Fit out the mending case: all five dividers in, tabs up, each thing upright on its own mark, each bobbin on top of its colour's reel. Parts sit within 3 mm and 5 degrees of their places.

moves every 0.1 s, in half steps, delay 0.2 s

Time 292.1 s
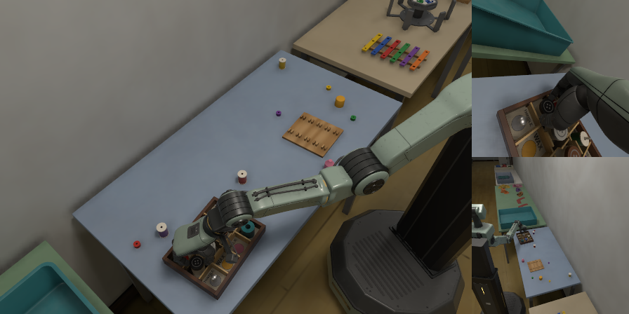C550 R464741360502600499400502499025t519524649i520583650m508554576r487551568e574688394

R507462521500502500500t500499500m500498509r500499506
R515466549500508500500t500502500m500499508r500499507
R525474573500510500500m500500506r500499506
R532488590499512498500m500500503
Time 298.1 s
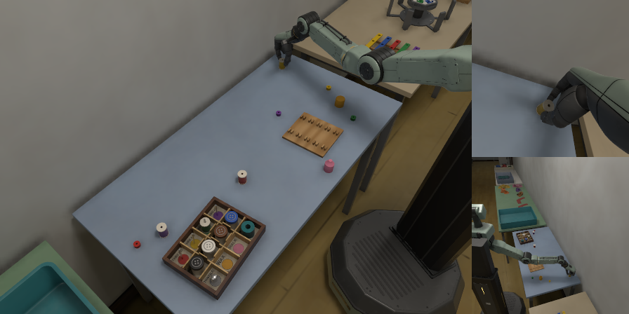C550 R544745593500600500454500589014t519532649i521577651m508553590r487549580e607683495

Rt501508497i501493497m500500497r500500497
Rt501512496i502489496m500499496r500500496
Rm500500496
R498498497i501490497m500500496r500500496
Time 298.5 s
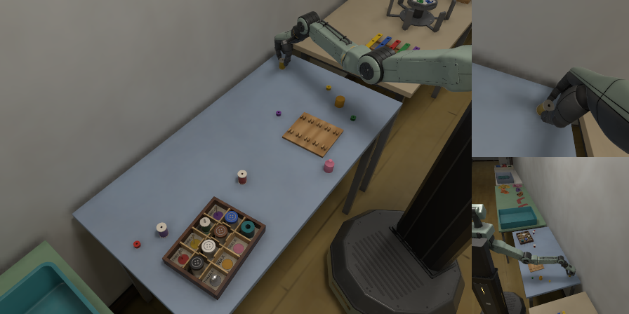C550 R544745593500600500454500589012t519533649i521576650m508553587r487549577e607683495

R493490483499498498500t501510498m500500496
R488480466499494498500m500500496r500500497
R476478440500490500500m500500496r500501497
R468484417500486500500
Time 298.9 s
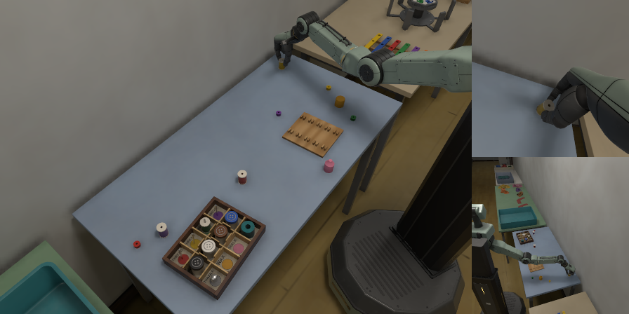C550 R543743589500600500452500588012t519533648i521576650m508553582r487549573e607687492

R464488406500484500500m500500496r500501497
R460490403500482500500
R459492401497482499500m500501497r500501497
R460494399497482499500
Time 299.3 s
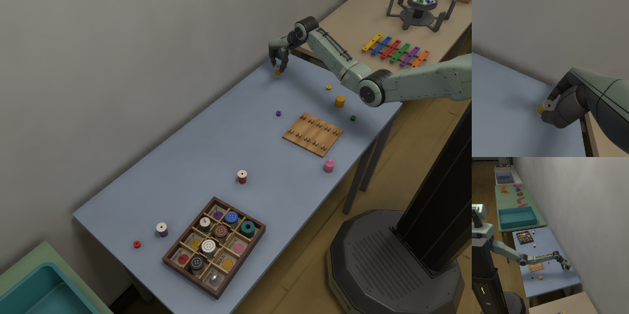C550 R535740570500600501442499582012t519533649i521576650m508553578r487550570e608699480

R460492399497482499500
R459492401497482499500r500501499
R459492401498482501500
R458492400498482501500
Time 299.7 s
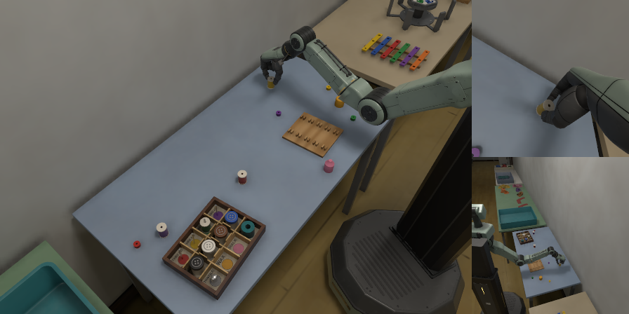C550 R526738548500600501432500573013t519533649i521575650m508554576r487551568e607706469

R458492400499482498500
R461492400499482498500
R461492400498482501500
R459492401498482501500
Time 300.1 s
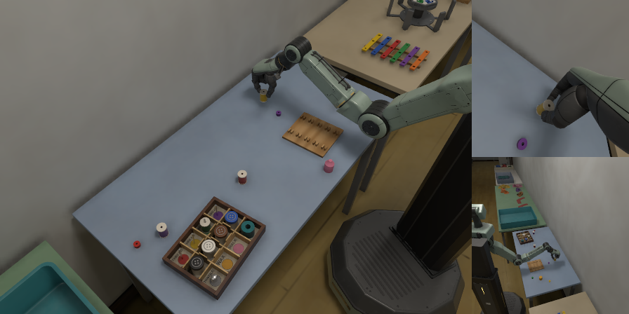C550 R518736526500600501423500564013t519533649i521575650m508554576r487551567e606711459

R459492401497482499500
R459492401497482499500
R461492400498482501500
R462490402500482500500
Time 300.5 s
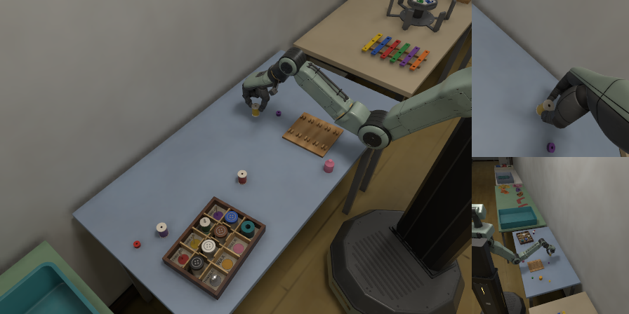C550 R508734501500600500414500551013t519533649i521575650m508554576r487551567e604713451

R462490402500482500500
R460490403498482501500
R460492403497482499500
R459492401497482499500
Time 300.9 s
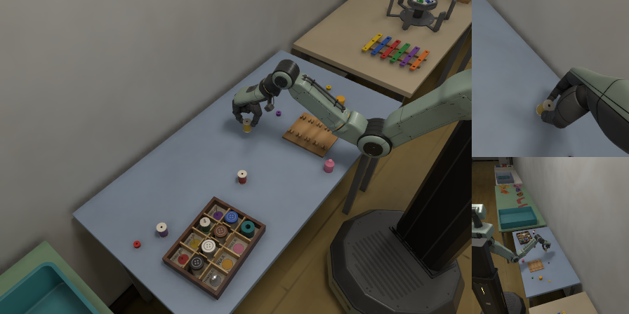C550 R500733482500600501408500540013t519533649i521575650m508554576r487551567e601714443

R461492400498482501500
R462492402500482500500
R462492402500482500500
R459490401498484501500
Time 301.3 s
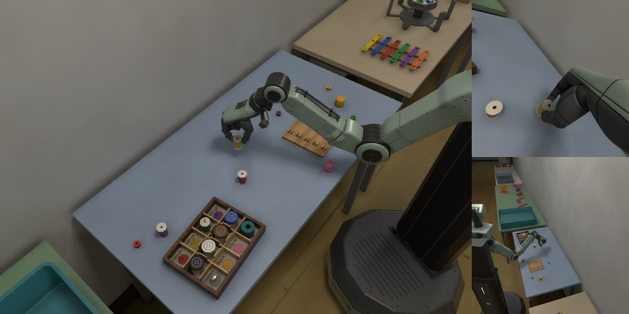C550 R492731460501600500404500527013t519533649i521575650m508554576r487551567e596712436

R459490401498484501500
R462492402498482501500
R462490402498482501500
R462490402500482500500
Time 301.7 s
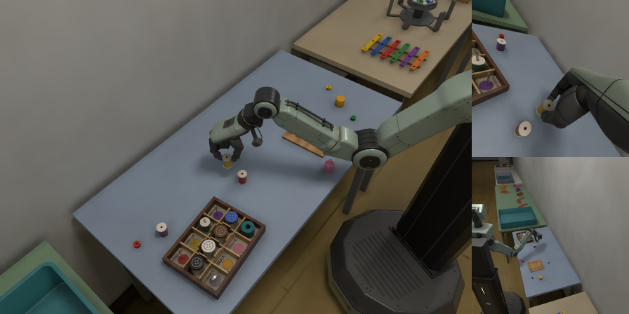C550 R483729438501600500401501514013t519533649i521575650m508554576r487551567e590709429

R461492400500482500500
R461492400498482501500
R460490403499484503500
R462490402499484503500
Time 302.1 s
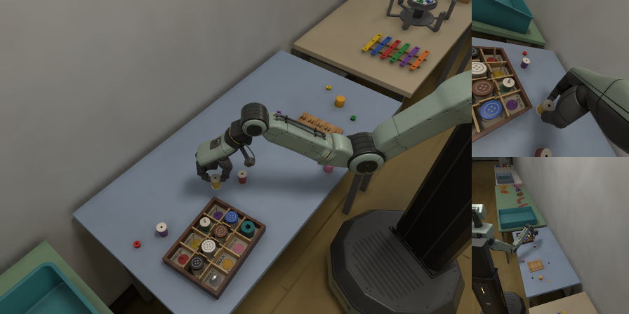C550 R475727416501600500400501501013t519533649i521575650m508554576r487551567e583704421

R462492402498482501500
R460492403498482501500
R463494408498484501500
R469496419499486503500
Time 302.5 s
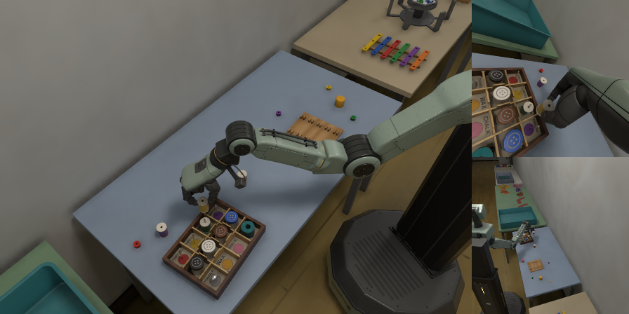C550 R466726394501600500401501488013t519533649i521575650m508554576r487551567e576695412

R476504440499490503500
R484510463498492501500
R493508483
hold
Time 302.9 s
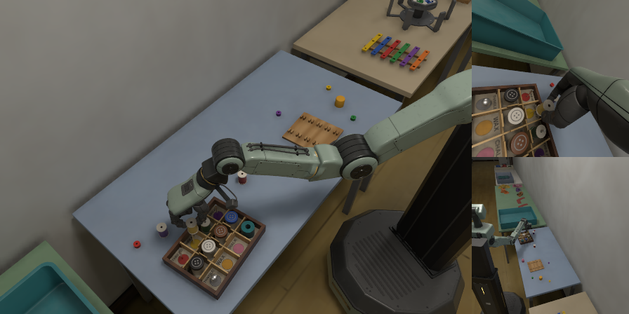C550 R461726380501600500402501479013t519533649i521575650m508554576r487551567e571688406

hold
hold
hold
R499506503
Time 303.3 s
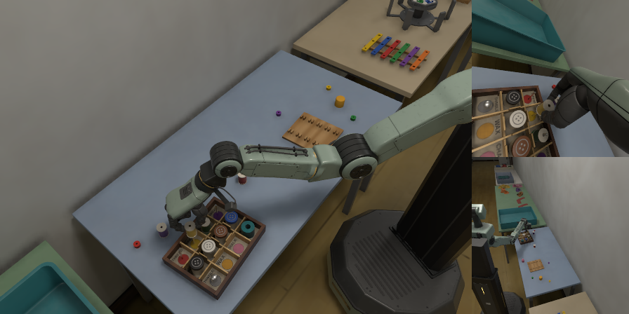C550 R460727380500600500402500479013t519533649i521575650m508554576r487551567e571688406

R500510504501500502500
R501510502
R502506499
R502504499
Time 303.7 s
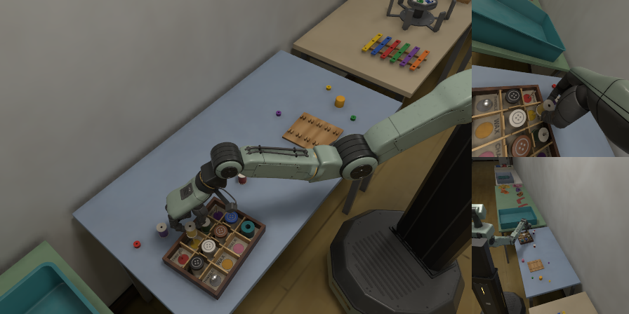C550 R460728380500600500402500479013t519533649i521575650m508554576r487551567e572689407

R500504500
hold
hold
R500500500
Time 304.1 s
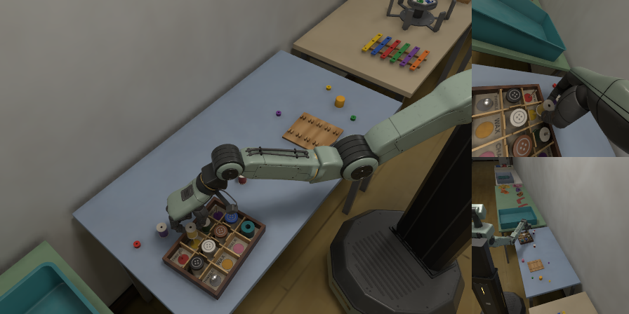C550 R460729380500600500402500479013t519533649i521575650m508554576r487551567e572690406

hold
R500502500
R500514500
R500530500
R500538500
R500540500
R500538500
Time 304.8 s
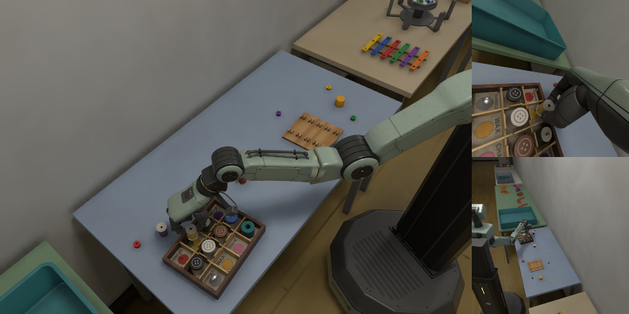C550 R460734380500600500402500479013t519533649i521575650m508554576r487551567e573690407

R500534500
R502522499
R502512499
R500506500
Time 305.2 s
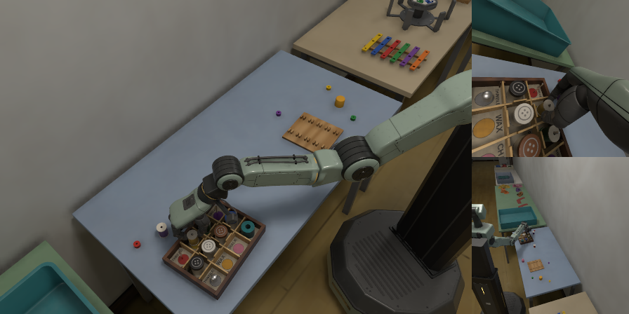C550 R460742380500600500402500479013t519533649i521575650m508554576r487551567e573691407

R500504500
hold
R500500500
hold
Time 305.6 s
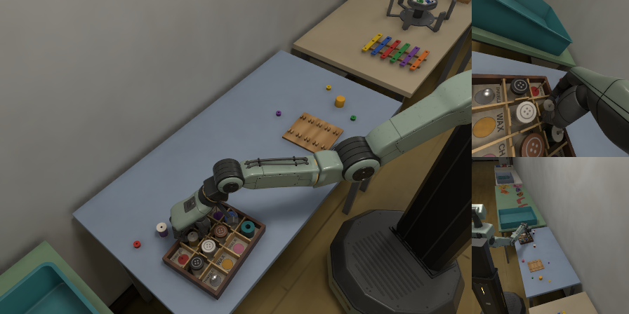C550 R460743380500600500402500479013t519533649i521575650m508554576r487551567e574692407

hold
Rt501505499i501495499
Rt500501500i500499500
Rt500499500i500501500
hold
Rt500499500i500501500
R500498500t500499500i500501500
R500490500t500495500i499505500m500500501r500500501
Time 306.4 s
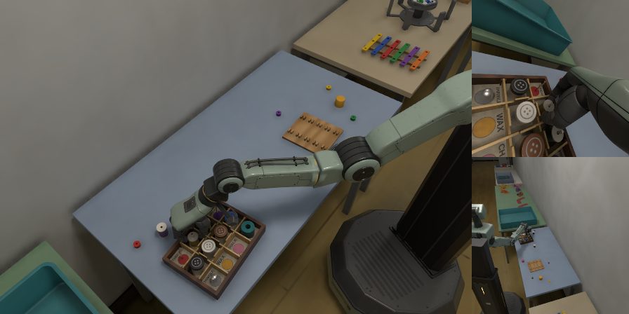C550 R460743380500600500402500479016t519531649i521578650m508554576r487551567e574692407

R501478502t500494500i499507500m500499506r500498506
R502464503t500496500m500500507r500499506
R508456510t501500500r500499506
R525452532t500502500m499501505r500499506
